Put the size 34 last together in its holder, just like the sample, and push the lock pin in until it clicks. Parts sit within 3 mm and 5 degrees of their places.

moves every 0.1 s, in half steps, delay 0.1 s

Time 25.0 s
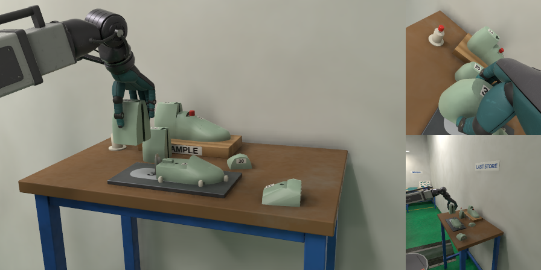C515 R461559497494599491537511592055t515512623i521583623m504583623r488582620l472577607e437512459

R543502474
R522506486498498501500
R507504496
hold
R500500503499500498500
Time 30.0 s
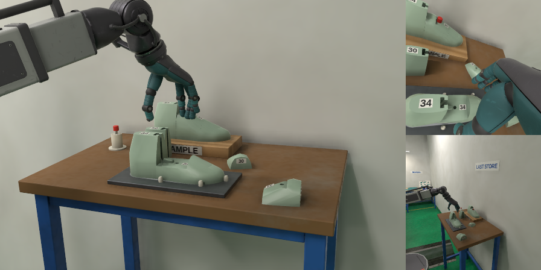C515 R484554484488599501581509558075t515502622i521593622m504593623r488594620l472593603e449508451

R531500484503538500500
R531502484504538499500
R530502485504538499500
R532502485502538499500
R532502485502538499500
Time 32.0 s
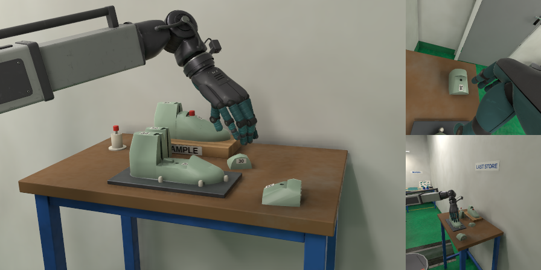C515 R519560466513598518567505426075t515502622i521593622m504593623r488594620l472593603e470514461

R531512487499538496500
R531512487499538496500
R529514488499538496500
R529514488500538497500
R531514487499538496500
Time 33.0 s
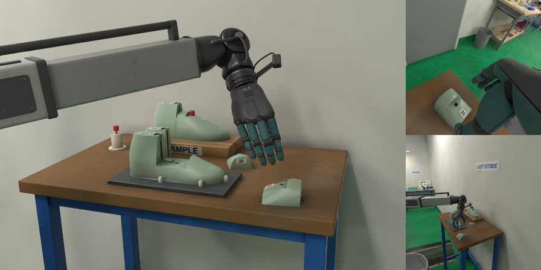C515 R537568457528596502501502400075t515502622i521593622m504593623r488594620l472593603e496521471

R529520488499534498500
R525522492499530498500
R517522496499520498500
R507520499499510498500
R500512500
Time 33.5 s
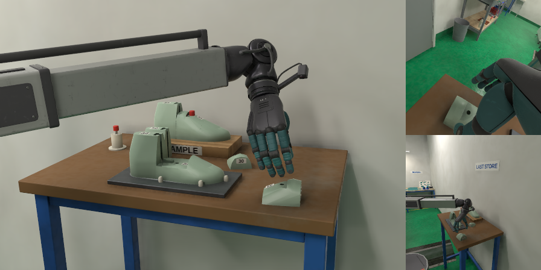C515 R544574454530595494474501403075t515502622i521593622m504593623r488594620l472593603e510526473

hold
R498498501500500500500
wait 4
R497498503
hold
hold
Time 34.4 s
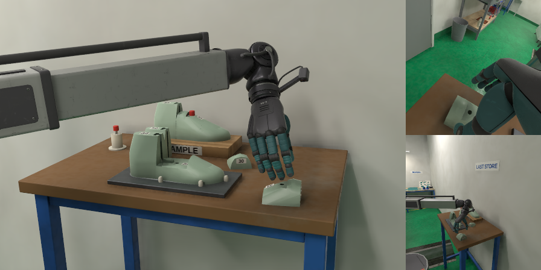C515 R543574454530595493473501404075t515502622i521593622m504593623r488594620l472593603e510528473

hold
R497514503
R497528503
R497540503
R497546503t500501500i500498500m500498500r500499500l500499501
R497544503t500505500i500495501m500494500r500496500l500496502
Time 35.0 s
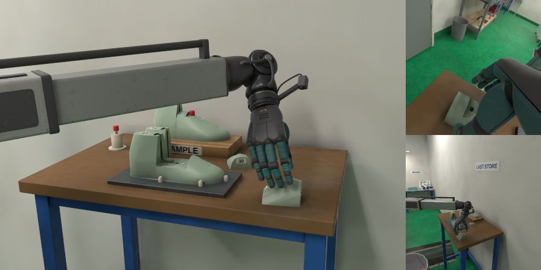C515 R543580454530595493473501404075t515502622i521593622m504593623r488594620l472593603e510533473

R498536501t500508500i500492501m500491500r500493500l500493503
R498524501t500510500i500490500m500490500r500490500l500491503
R498514501t500509500i500489500m500489500r500489500l500490503
Rt500507500i500491500m500495500r500489500l500495501
Rt500496500i500499500m499500500r500500499l500495501
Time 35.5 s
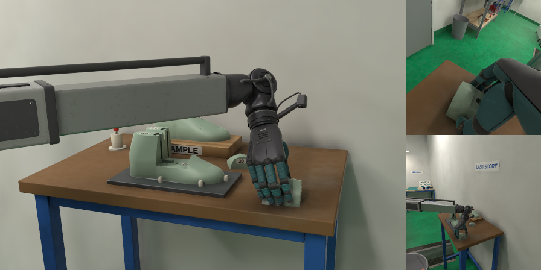C515 R543589454530595493473501404055t515512622i521581623m504582623r488583620l472583606e510540473

Rt500506500i499497500m500499500r500500499
Rt500516498i499493499m500497499r500499500
Rt500522496i499489499m501495499r500497500
Rt500520496m500494499r500497500
R498494501498500501500t500522496i500484499m500490499r500496500l501497500
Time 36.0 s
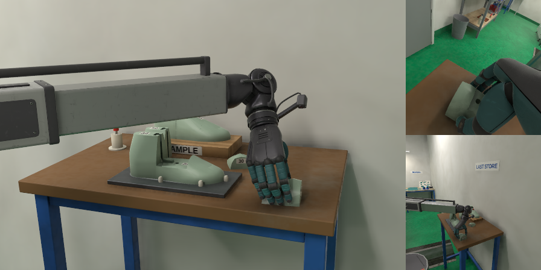C515 R543589454530595493473502404053t516513622i521580623m504582623r487582619l472578607e510540473

R498488501l501496501
R498480501t500522495
R498480501r500497500
R498486501t501525494i500485498m501490498r500497500l500497500
hold
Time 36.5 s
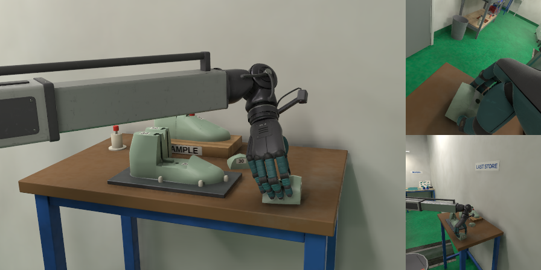C515 R543585454529595493473501404049t515514622i521577623m504579623r487579620l473574608e510537473

hold
hold
R495480504500496500500
R492464507500492500500
R487464509500482500500
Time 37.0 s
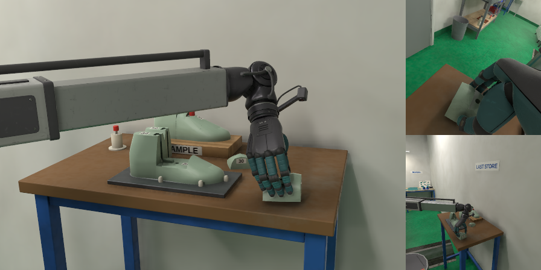C515 R543583454529595493474501403049t515514622i522577623m504579623r487578620l473571608e510536473

R481472511499472498500
R476478512499466498500
R474482512500464500500
R474484512500464500500
R475484514499462498500
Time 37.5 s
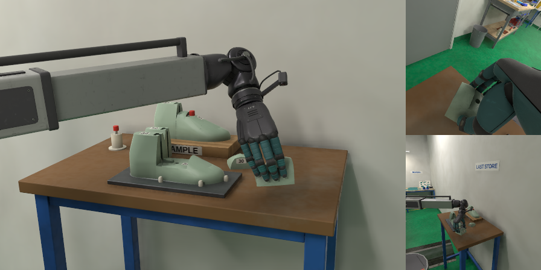C515 R538576457530595501500501400049t515514622i522577623m504579623r487578620l473571608e498530471

R475484514499462498500
R475486514500462500500
R475486514500462500500
R475486514499462498500
R475486514499462498500
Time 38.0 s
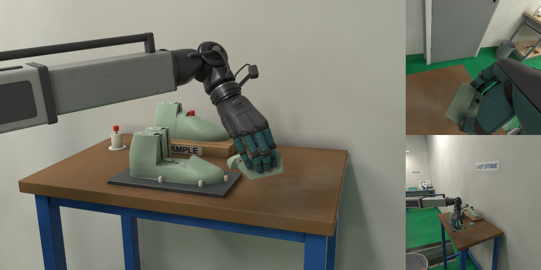C515 R532573460528595511535500406049t515514622i522577623m504579623r487578620l473571608e483527466

R475488514500462500500
R475488514500462500500
R476488512500462500500
R478488514499464498500t502524494i499484498r500497499
R476490515499462498500
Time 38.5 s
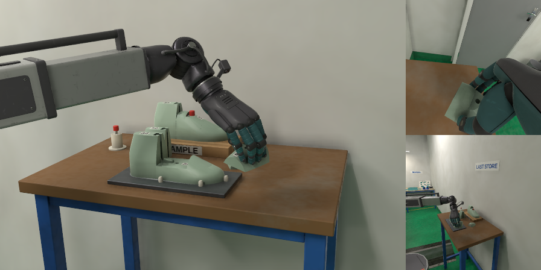C515 R525569464523595520566500425049t515514622i522577623m504579623r487578620l473571608e471525459

R475490514500462500500
R476490512500462500500
R478490514500462500500t501523495i499485498m500491499
R476492515500462500500
R476492515500462500500
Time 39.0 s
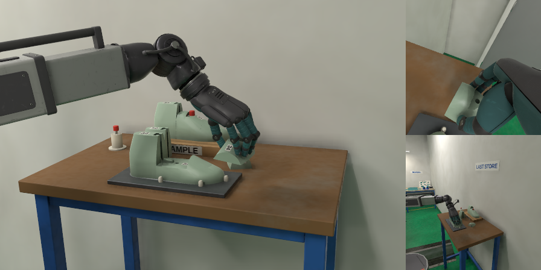C515 R519567467515595526588499453049t516514622i521577623m504579623r487577619l473571608e464523452

R476492515500462500500t501521495i500486498m500492498
R478494514500462500500t501520495i500487498r501499500
R478494514502462499500t501519496
R476494515502462499500t501521495i499486498
R476494515500462500500t501524494i499485498m500491498
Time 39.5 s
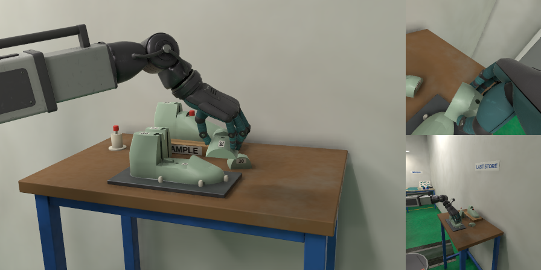C515 R512565471505595530599498488049t516514622i521577623m504578623r488577619l473571608e460522444

R478496514499462498500
R478496514500462500500t501525494
R477496517500462500500i500484498
R477498517500462500500
R476498515500462500500
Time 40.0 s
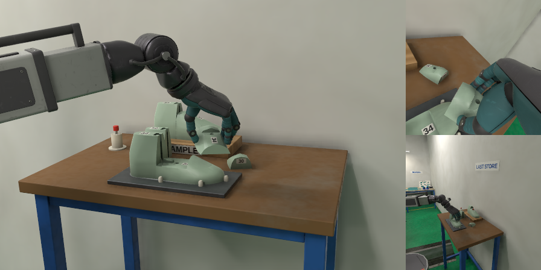C515 R506564475495596529597498523048t515514622i521577623m504578623r488577619l473571608e460521439

R476498515500462500500
R477500517500462500500
R477500517500462500500
R477500517501462502500
R477500517501462502500t501524494i499485498r499499500
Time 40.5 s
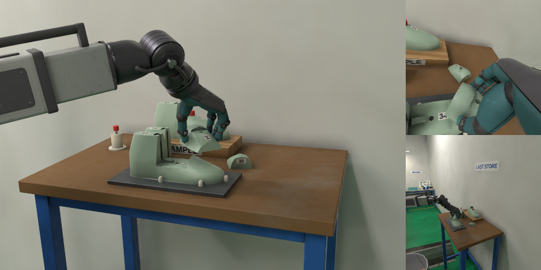C515 R499564479486596526583497556048t515514622i521577623m504578623r488577619l473571608e462521437

R477500517500462500500
R477500517500462500500
R477502517498462501500
R477502517498464501500
R477506517500466500500
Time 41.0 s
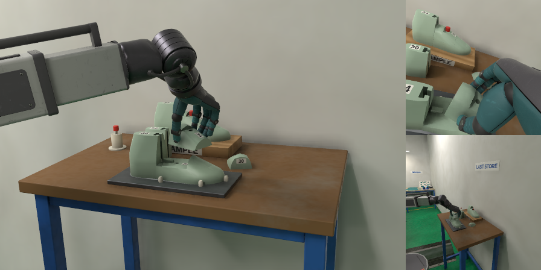C515 R493564482478596519558497582048t515514622i521577623m504578623r487577619l473571608e468521438

R480510514501470502500
R487514509501480502500
R492516507500488500500
hold
hold
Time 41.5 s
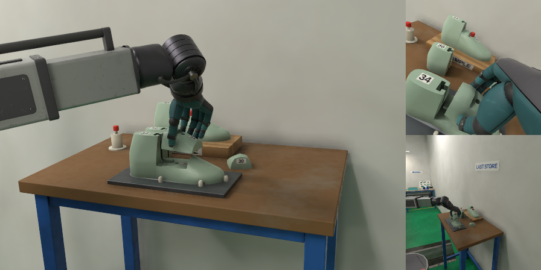C515 R488567485474596514537496593048t515514622i521577623m504578623r487577619l473571608e471524440

Rt500523494i500485498
hold
R497500503
R490506506499498498500
R481510508499496496500
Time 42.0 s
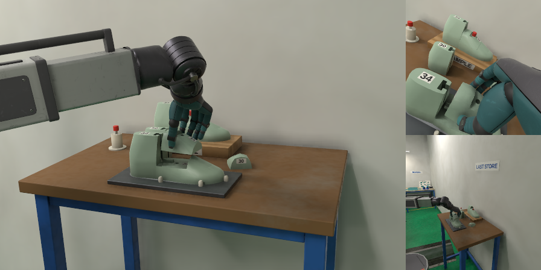C515 R488568485474596514537496593048t515514622i521577623m504578623r487577619l473571608e471524440

R481512508499496496500
R485514507499498496500
R492516507
R495516504
R498516501
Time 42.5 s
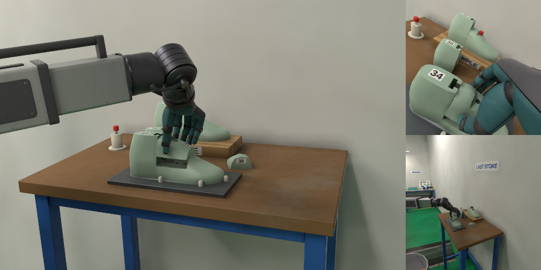C515 R484572486477596513535496594048t515514622i521577623m504578623r487577619l473571608e467527441

R500516503
R500516503
R500516503
R500512500
R498508501
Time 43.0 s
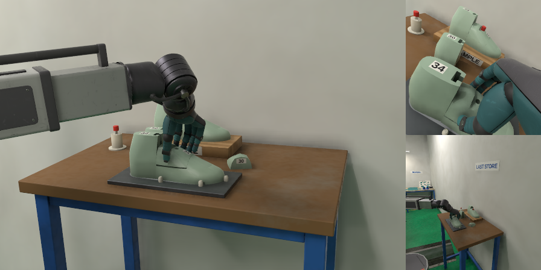C515 R484576486477596513535496594048t515514622i521577623m504578623r487577619l473571608e467531441

R500506503
R500506503
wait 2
R500504503t500512498i500492499m500495499r500499500
R500502503t500501500i500501500m500500501r501500500
Rt500499500m500501500r500501500l500501500
Ri500501500m500501500
R498500501t500500499i500501500m500501500r499502500l500502500
R498498501t500499500i500501500m500501500r500502500l500502500
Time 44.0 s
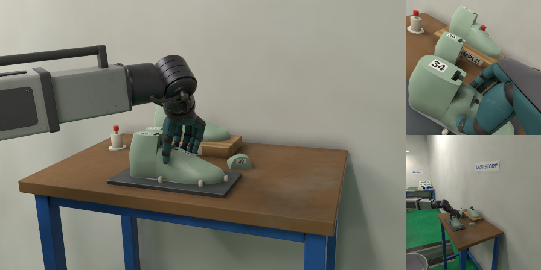C515 R485577486477596513535495594052t515512623i521579623m504580623r487578619l473572608e467531441

R498486501t500496500i500505500m500505500r500505500l500505499
R500470503t500493500i500508500m500508499r500508500l500511498
R500444503t500492499i500510499m500510499r500510500l500513497
R500424503t500493500i500509499m500508500r500510500l500514496
R498430501t500496500m500505500l500510497
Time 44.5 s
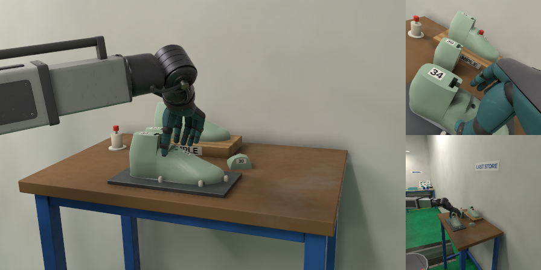C515 R485570486477596513535496594067t515505622i521587623m504588623r487587619l473583606e467525441

R498448501t500499500
R498474501
R500492503
hold
hold
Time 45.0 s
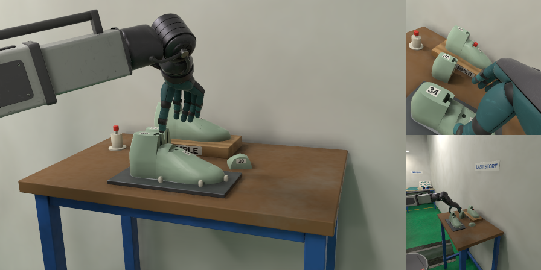C515 R485558486477596513535496594075t515502622i521593622m504593623r487593619l472593603e468516441

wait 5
Rt500499500i499501500m500499500
Rt500497500i498503499m500487499r500494501l500499500
Rt500493500i496507498m501465490r500477497l501485504
Rt500490500i496509497m502454477r502451481l505461498
Rt500491500i496507497m502459468r504448463l508448480
Rt500494500m502477475r503464463l508458469
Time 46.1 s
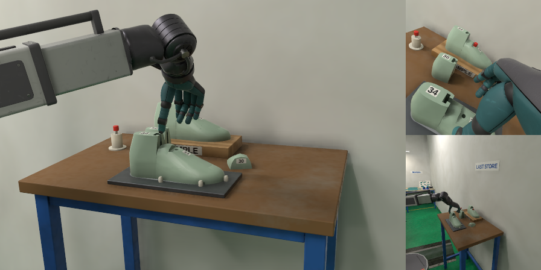C515 R485558486477596513535496594068t515496622i518599620m504560614r488567616l474576606e468516441

Rr501487482l504480474
Rm500497494r501498497l503494484
Rm500499497r501499497l502499493
R490498516499500498500t500504500i500497501r501499495l502498495
R471492540497500497500t500507500i500494502r500499495
